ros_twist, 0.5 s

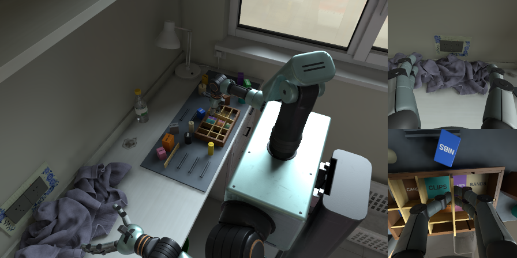R 454 -592 67, 9 -9 -99, 1 -100 9, 0, tips 0 -8 144, 12 7 146, -12 7 146. L 481 246 315, 98 0 -19, 0 -100 0, 126, tips 0 75 145, 12 -74 147, -12 -74 147. Base. Camera 42 474 1210, 30 -60 -74, -90 -44 -1

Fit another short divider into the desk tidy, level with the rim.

right_twist: {linear: {x: 0.007, y: -0.001, z: 0.004}, angular: {x: -0.01, y: -0.06, z: 0.00}}
right_gripper: {position: 0.000}
right_thumb: {thumb_x: 0.000, thumb_y: 0.000, thumb_z: 0.000}
right_index: {index_x: 0.000, index_y: 0.000, index_z: 0.000}
right_middle: {middle_x: 0.000, middle_y: 0.000, middle_z: 0.000}
left_twist: {linear: {x: 0.000, y: 0.000, z: 0.000}, angular: {x: 0.00, y: 0.00, z: 0.00}}
left_gripper: {position: 0.126}
left_thumb: {thumb_x: 0.000, thumb_y: 0.000, thumb_z: 0.000}
left_index: {index_x: 0.000, index_y: 0.000, index_z: 0.000}
left_middle: {middle_x: 0.000, middle_y: 0.000, middle_z: 0.000}
cmd_vel: {linear: {x: 0.000, y: 0.000}, angular: {z: 0.000}}
